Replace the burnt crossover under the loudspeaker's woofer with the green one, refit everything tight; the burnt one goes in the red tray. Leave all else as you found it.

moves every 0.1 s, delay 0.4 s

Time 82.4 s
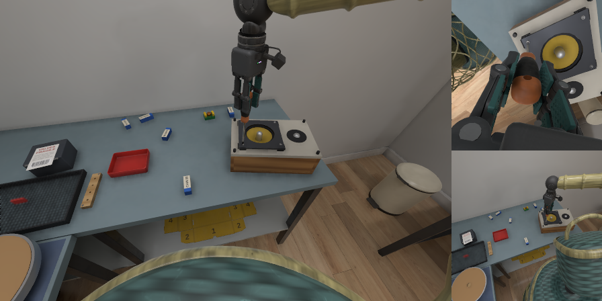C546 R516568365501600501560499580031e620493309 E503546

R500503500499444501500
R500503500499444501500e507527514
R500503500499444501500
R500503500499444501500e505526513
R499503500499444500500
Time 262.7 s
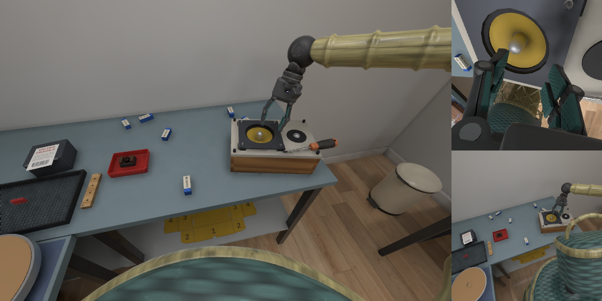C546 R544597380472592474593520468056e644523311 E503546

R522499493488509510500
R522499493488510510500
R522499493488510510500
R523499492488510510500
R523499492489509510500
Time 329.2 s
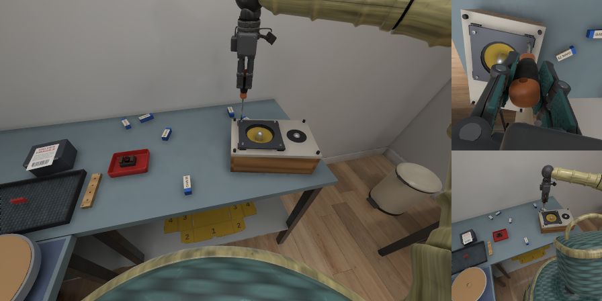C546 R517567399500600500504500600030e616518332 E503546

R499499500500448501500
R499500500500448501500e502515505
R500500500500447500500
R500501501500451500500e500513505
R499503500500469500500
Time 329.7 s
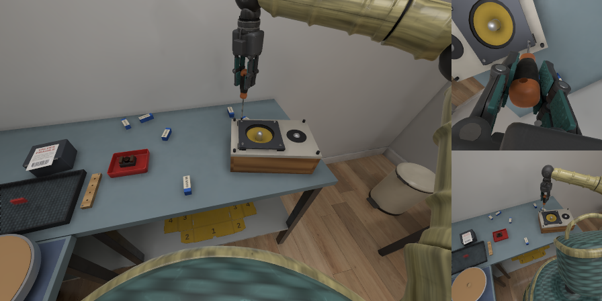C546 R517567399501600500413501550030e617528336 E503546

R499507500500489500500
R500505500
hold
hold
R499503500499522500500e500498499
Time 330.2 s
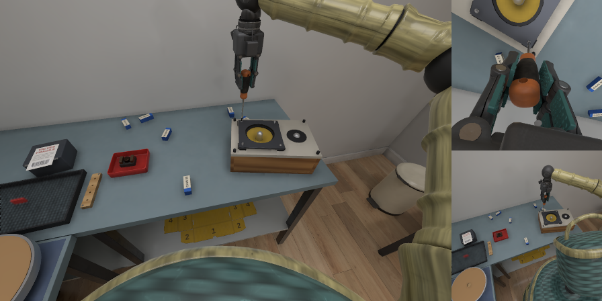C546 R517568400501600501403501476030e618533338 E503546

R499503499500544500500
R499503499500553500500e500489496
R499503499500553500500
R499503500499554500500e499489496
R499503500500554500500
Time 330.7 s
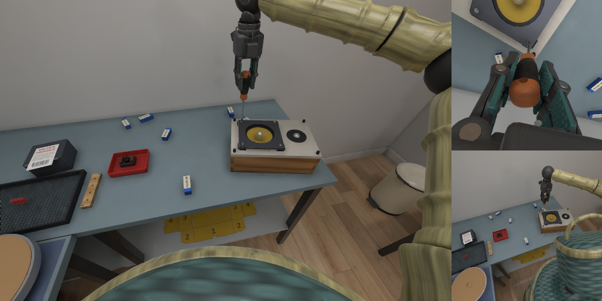C546 R517568400501600500400501497030e618531337 E503546

R499503499500554500500e500488494
R499503500500554500500
R499503500500553500500e498487494
R499503500500553500500
R499503500500554500500e498486494
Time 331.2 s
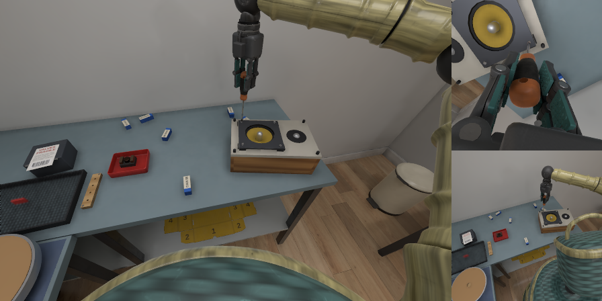C546 R517569399501600500442501582030e617524334 E503546

R499503500500554499500
R499503500500553499500e496484493
R499503500500554500500
R500503500500554500500e495484492
R499503500499554500500
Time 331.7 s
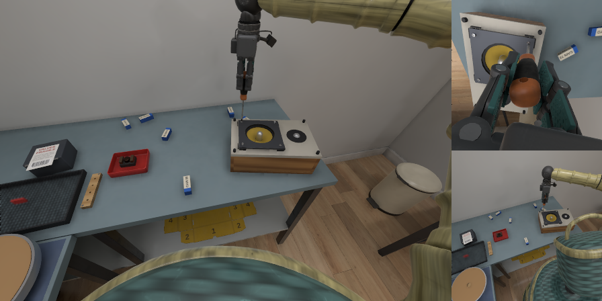C546 R517569399500600500527500596030e616517331 E503546

R499503500499553500500e492483492
R498503500499553499500e492483492
R499503500500554500500
R499503500500553500500e491481491
R499503500500553500500
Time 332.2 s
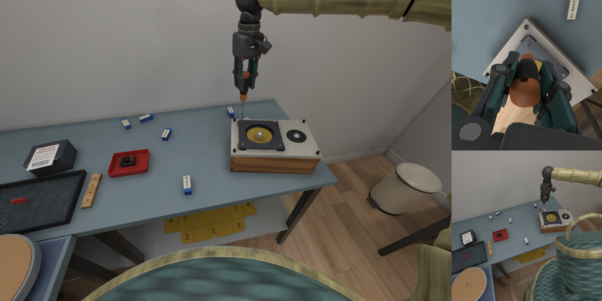C546 R517568399499600500598501520030e612505326 E503546

R499503501499553500500e487480490
R500503501499554500500
R500502500500550500500e485480489
R500499500500531500500
R500495501500508500500
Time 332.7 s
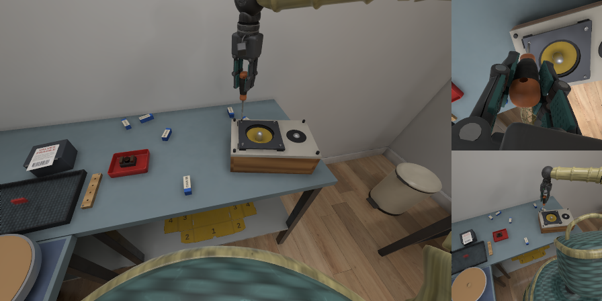C546 R516569399500600501578501437030e607497322 E503546

R500495501500481500500e506508504
R500497499500459500500e513518510
R500500499500449500500
R500500500500448500500e514522512
R499499499500447500500
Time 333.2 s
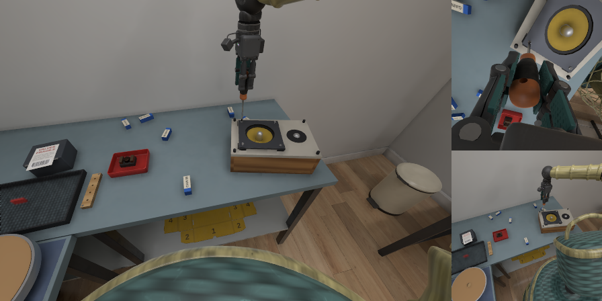C546 R516567400499600501527501404030e603490318 E503546

R500500499500448500500e512522511
R500500499500448501500
R500500499499447501500e509521511
R500499499499447500500
R500500500500448500500e507519510
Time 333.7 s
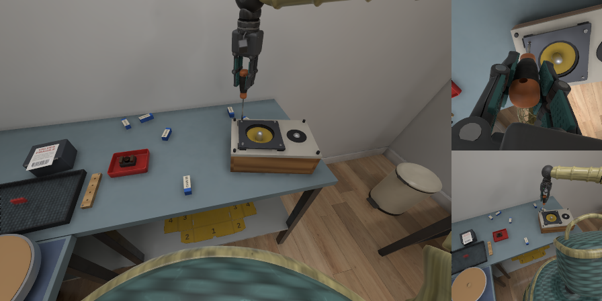C546 R516567399500600500590500457030e609499323 E503546

R499500499500448500500
R500500500500447500500e506519508
R500500500500447501500
R500501500500448501500e505518507
R501499500500448500500e504517507
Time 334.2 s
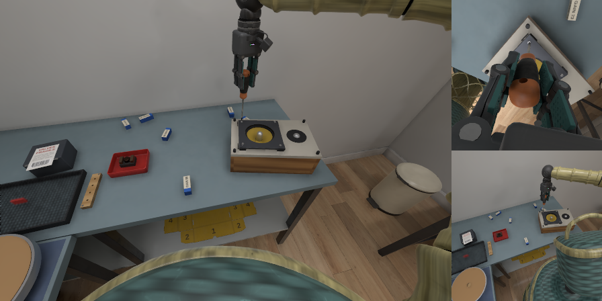C546 R517567399500600499580501560030e614512329 E503546

R500500500500447500500
R500500500500447500500e503516507
R500500500500448501500
R500500500500448501500e502515506
R499499500500447500500e501515506
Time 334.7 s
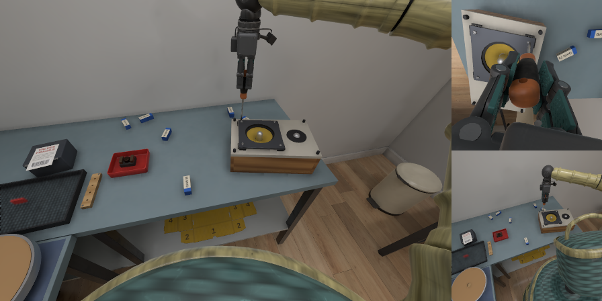C546 R517567399500600499504501600030e616519332 E503546

R499500500500448500500
R499500501500448500500e500513506
R500500501500448500500
R500501500500451500500e501514505
R499503499500469501500
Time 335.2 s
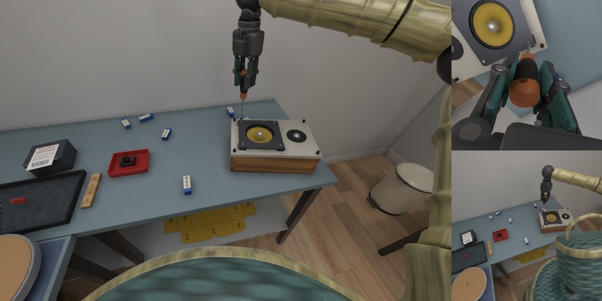C546 R517567399501600500419500558030e617528336 E503546

R499507500500489500500
R500505500
hold
hold
R500503500499522500500
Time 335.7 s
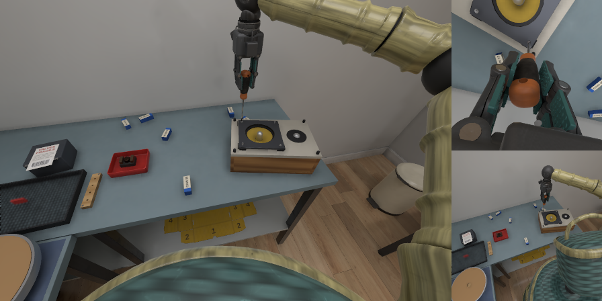C546 R517568400500600501403501476030e618534338 E503546

R499503499500543500500e500492497
R499504499500551500500
R499504499499552500500e500490496
R499504500499553500500e500491496
R499504500500552500500e499490496
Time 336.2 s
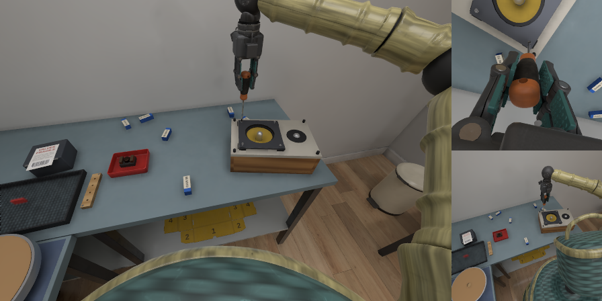C546 R517569400501600501400501497030e618532337 E503546

R499504500500553500500e499488495
R499504499500553500500e499487494
R499504500500553500500e499487494
R499505500500552500500e499487494
R499505500500552500500e498486494
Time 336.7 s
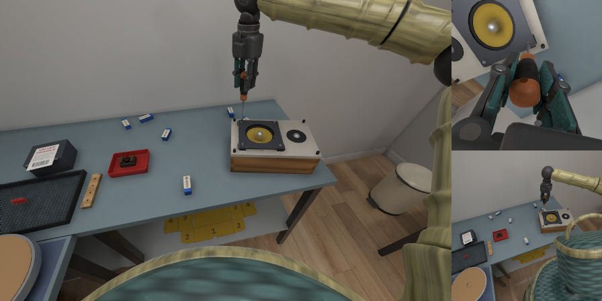C546 R517569399501600500433501574030e617527336 E503546

R499505500500552499500e497486494
R499505500499552499500e496485494
R499505500499553500500e496485493
R499505500499553500500e495485493
R499506500499553500500e494484493
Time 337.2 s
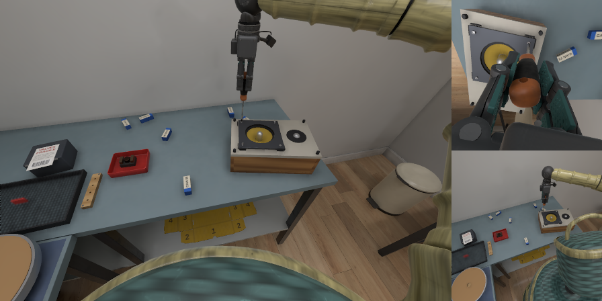C546 R517569399500600500523500597030e616519332 E503546

R499506500499552500500e494483493
R499506500499553500500e493483493
R499506500499553500500e492484493
R499506501499553500500e491483492
R499506501499553500500e490482491
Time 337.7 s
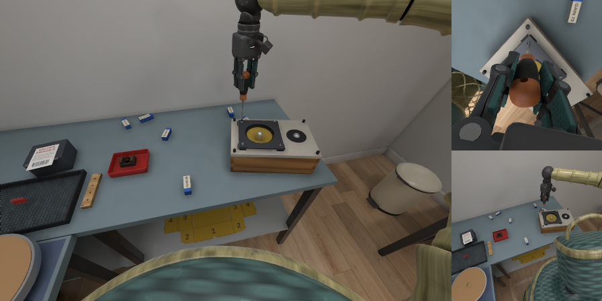C546 R517569399500600500593500537030e614510328 E503546

R499506501499554500500e488481491
R499507501500554500500e487480490
R500507501500550500500e488481490
R500507501500533500500e492488494
R500507501499515500500
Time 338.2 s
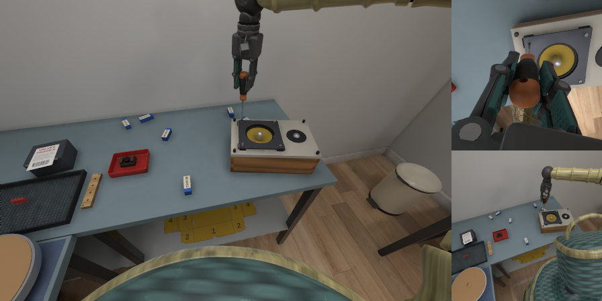C546 R516569400500600500578501438030e607498322 E503546

hold
R501507500
R501505500500502500500
R501500500500499500500
R500493499499495500500
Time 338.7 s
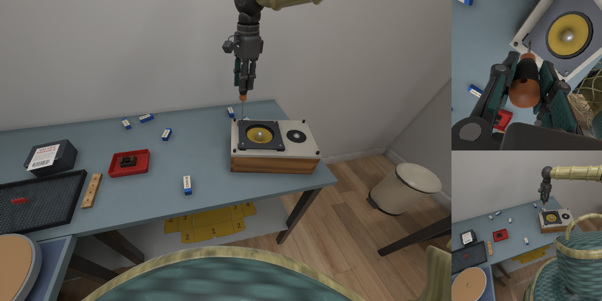C546 R516569400500600501534501406030e604492320 E503546

R500485489500488500500
R499481476500483500500e514496489
R499487464500482500500e519498487
R499496459500482500500e520499486
R499500457500482500500e520499485
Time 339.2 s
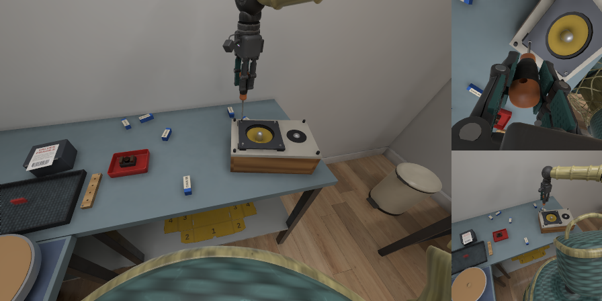C546 R516568399499600500537500407030e604492319 E503546

R499499456499482500500e519500486
R499499456499482500500e518501487
R499500460499479500500e518503490
R499500475499467500500e515512501
R499500490499455500500e512521511
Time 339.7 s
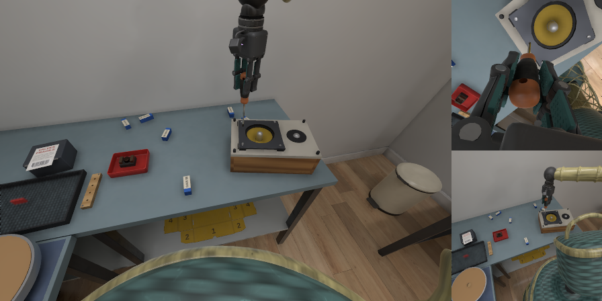C546 R516563379499600501568501426030e616490310 E503546

R500501499499449500500e510525516
R500500500499447501500
R500500500500447501500e508523515
R500500499500448500500e507524515
R500501500500448500500
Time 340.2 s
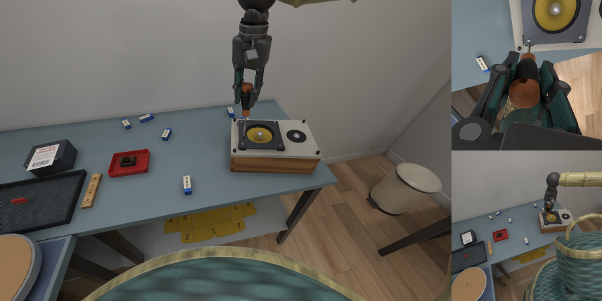C546 R516563365500600501595501470030e622495310 E503546

R500500500500447500500e504522513
R500499499500447500500
R500500500500448500500e503521512
R500500500500447500500
R500501500500447500500e502521512
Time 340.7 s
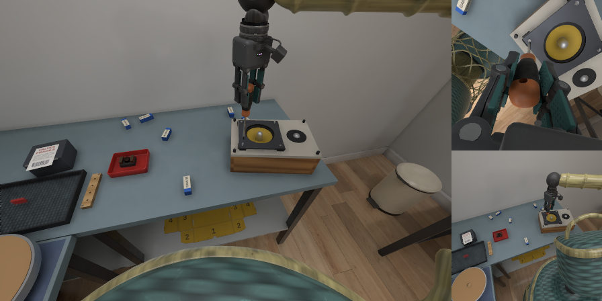C546 R516563365500600499571501571030e627510318 E503546

R500500500500448500500
R500500501499451500500e501518510
R500500500499470500500
R500500500500489500500
hold
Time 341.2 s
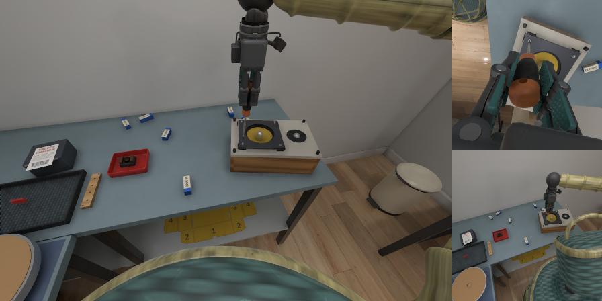C546 R516563365501600500489500599030e628519323 E503546

hold
R499506500
R499513500
R500514500
R500511500e502508503
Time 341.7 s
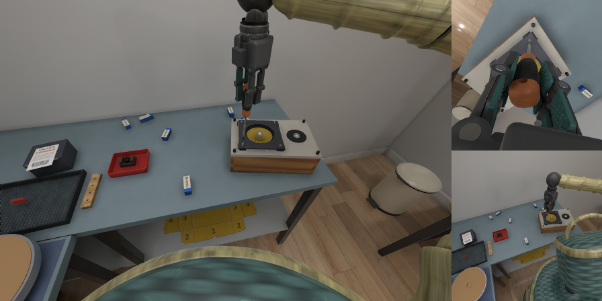C546 R517563365501600500445501583030e629523326 E503546

R499506499
R499502500
hold
R500502500
R500502500500503500500
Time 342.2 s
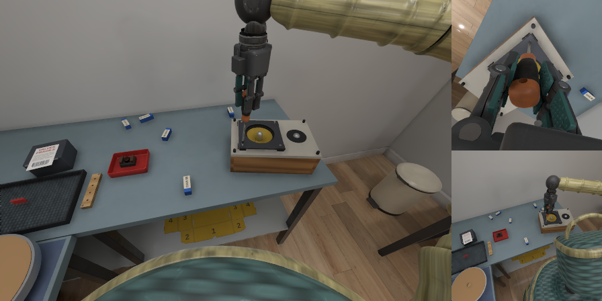C546 R516568365501600500445501584030e629526327 E503546

R499503499500521500500
R499503499500541500500e499487493
R499503499500551500500e499486492
R499503500500552500500
R499503500499552500500e498482491
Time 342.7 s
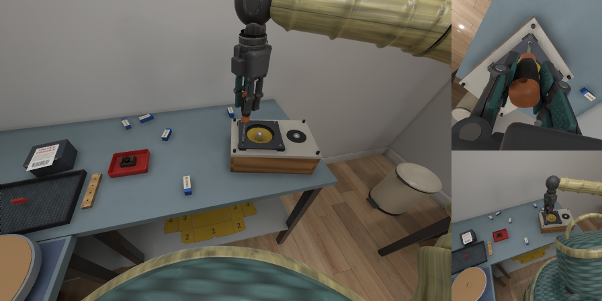C546 R516568365501600500446501584030e629526327 E503546

R498503500500553499500e497483492
R498503500500553499500
R499503500500552500500e496480489
R499503500500552500500e496482490
R499503500500553500500
